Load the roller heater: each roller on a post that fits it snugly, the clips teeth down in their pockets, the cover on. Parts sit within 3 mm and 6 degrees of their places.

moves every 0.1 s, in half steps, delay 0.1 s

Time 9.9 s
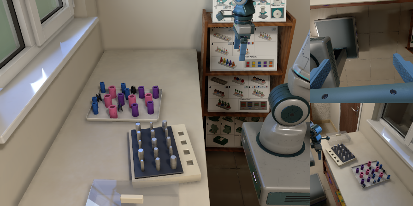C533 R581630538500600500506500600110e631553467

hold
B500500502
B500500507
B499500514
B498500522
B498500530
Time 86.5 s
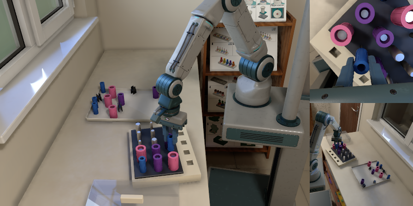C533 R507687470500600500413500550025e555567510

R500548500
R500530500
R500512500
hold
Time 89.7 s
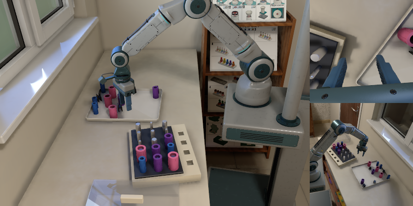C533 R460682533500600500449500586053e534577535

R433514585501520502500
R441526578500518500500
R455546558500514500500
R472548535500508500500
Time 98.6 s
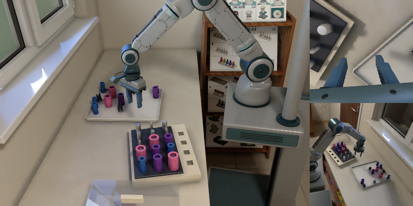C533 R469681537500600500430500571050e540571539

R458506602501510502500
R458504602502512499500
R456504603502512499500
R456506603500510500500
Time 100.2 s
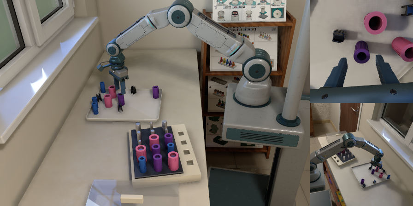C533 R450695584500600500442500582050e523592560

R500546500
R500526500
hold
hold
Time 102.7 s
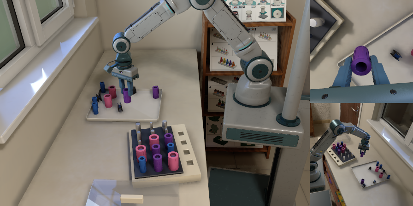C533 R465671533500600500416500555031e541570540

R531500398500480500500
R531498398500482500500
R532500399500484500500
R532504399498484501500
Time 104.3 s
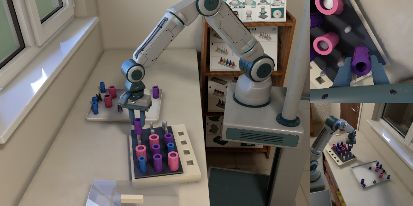C533 R476684495500600500406500534031e541572524

R500560500
R500548500
R500530500
hold
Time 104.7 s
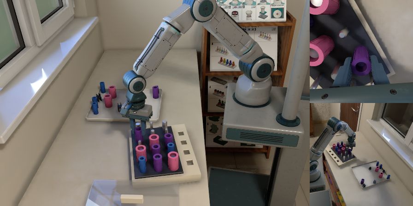C533 R476693495499600500406499534031e537576522

hold
R500502500
hold
R500502500500500500515
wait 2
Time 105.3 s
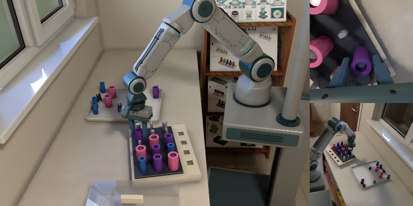C533 R476694495499600500406499534046e536577522

hold
R501480502
R501448502
R504430522500502500500
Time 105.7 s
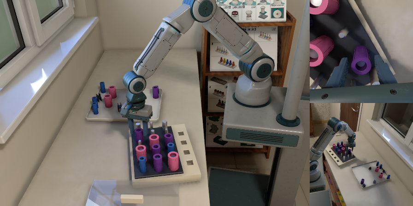C533 R476691495499600500406499534046e537576522

R509436554500504500500
R513458585500508500500
R517480600500510500500
R516496605499510498500
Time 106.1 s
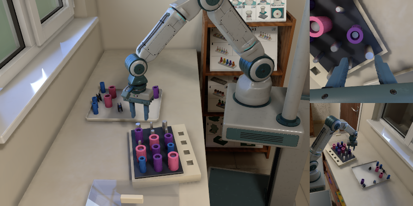C533 R479680511499600500408499538046e546567531

R515504607499510498500
R517506607502510499500
R519504606502510499500
R518504604500510500500
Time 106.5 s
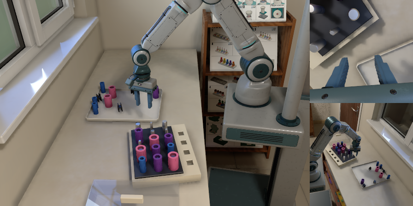C533 R482680530500600500410500544046e548565538

R517506607500512500500
R517504607500512500500e510496533
R516504605500510500500
R516506605500510500500
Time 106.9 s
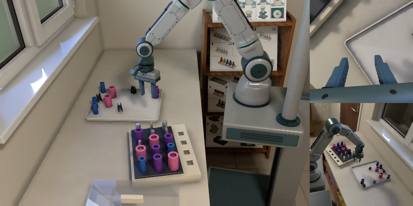C533 R487682555500600500415500552046e551563548

R517506607500512500500
R517506607502512499500
R516504605502510499500
R516508605500510500500
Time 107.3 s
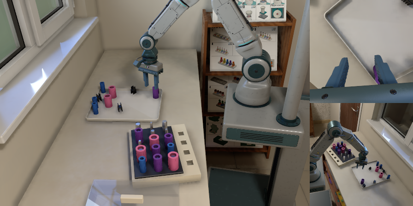C533 R490683577500600500419500559046e552564557

R516516605500510500500
R513530591500508500500
R510546564500506500500
R507544538
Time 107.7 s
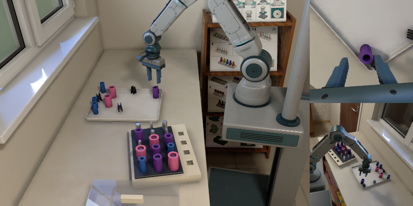C533 R493689596500600499423500564046e549569567

R502524516
hold
hold
hold
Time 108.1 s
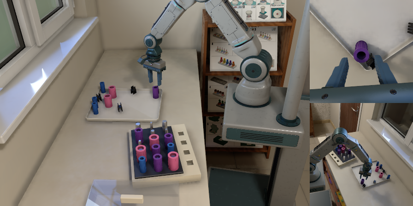C533 R494692598500600500423500564046e548570569

hold
R502526499
R503550501
R501556502
R500544500
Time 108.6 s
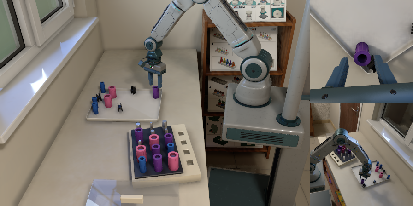C533 R494697598500600500423500564046e545573570

R500526500
hold
hold
hold
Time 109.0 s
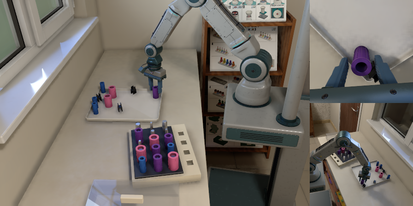C533 R494703598500600500423500564046e542576572

R500500500500502500481
hold
hold
R500500500500500500492
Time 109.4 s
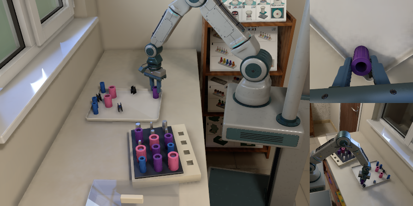C533 R494703598500600500424500564032e542576572

R500478500
R500442500
R501410497503498501500
R501394491
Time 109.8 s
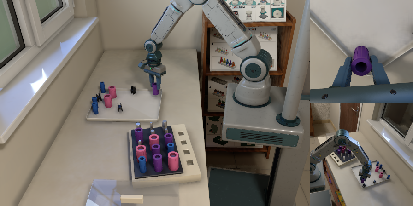C533 R494695598500600500423500564032e545573570

R499396473500496500500
R498408446
R497432420499496498500
R498460399499494498500
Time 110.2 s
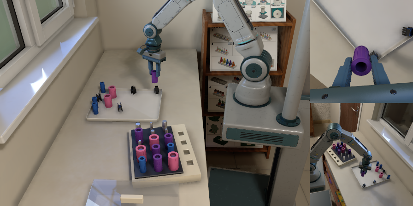C533 R494674588499600501422499562032e558562560

R496482389500494500500
R498494386500494500500
R498498386500494500500
R498500386498494501500
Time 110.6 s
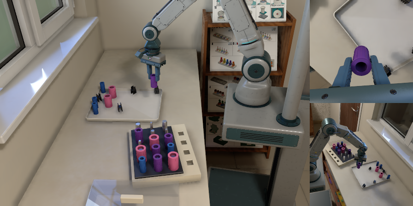C533 R493671564500600501419499559032e561558551

R498500386498496501500
R497500384499496498500e497500456
R498502386499494498500
R496500387500494500500
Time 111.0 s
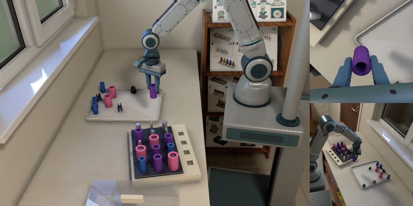C533 R492672540500600501417500556032e561558542

R498500386498494501500
R498500386500494500500
R495502385500496500500
R498502386500496500500
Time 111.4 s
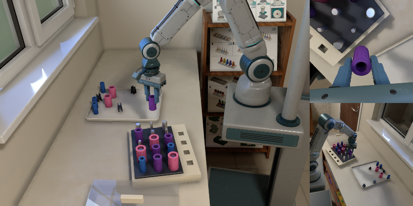C533 R491672516500600501415499552032e558560534

R497512397498496501500
R499524413498496501500
R498526441
R499514473500498500500
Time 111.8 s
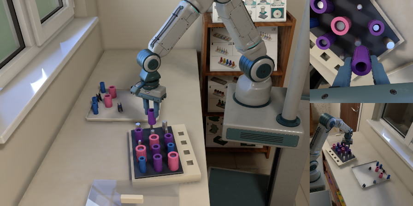C533 R490675499500600500414500550032e554562529

hold
hold
R501500502
R501510502
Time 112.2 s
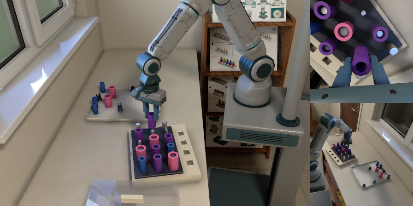C533 R490676497500600500413499550032e553564527

R501524502
R501536502
R500540500
R500548500
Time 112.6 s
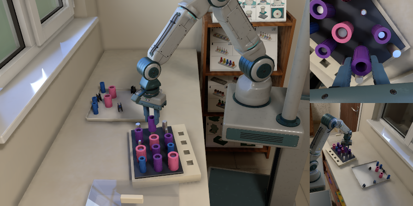C533 R490683497500600500413500550032e549566526

R500560500
R500556500
R500538500
R500518500
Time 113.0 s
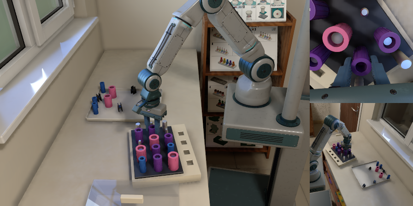C533 R490693497500600501413500550032e545570524

hold
R500504500
hold
hold
R500500500
hold
hold
hold
R500500500500500500521
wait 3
